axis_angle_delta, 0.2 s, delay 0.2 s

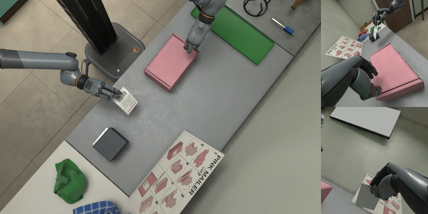R 505 -286 174, 81 29 -50, 53 1 85, 0, tips 16 43 122, 24 54 125, 6 57 123, -14 42 56. L 602 107 147, 1 -1 -100, -23 97 -1, 31, tips 17 -23 123, 26 -70 124, 6 -71 125, -13 -40 67. Base. Camera 755 -300 1011, -8 11 -99, 77 64 1

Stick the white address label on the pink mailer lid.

right position: 2.9 9.3 0.2; rotation: -0.06 -0.15 0.99 0.7; thumb: 0.2 1.1 -0.4; index: -0.1 -0.9 -0.3; middle: 0.0 -0.5 -0.2; ring: 0.0 0.0 0.0
left position: 0.0 0.0 0.0; gripper: 3.1; thumb: 0.0 0.0 0.0; index: 0.0 0.0 0.0; middle: 0.0 -0.1 0.0; ring: 0.0 0.0 0.0
base: 0.0 0.0 0.0
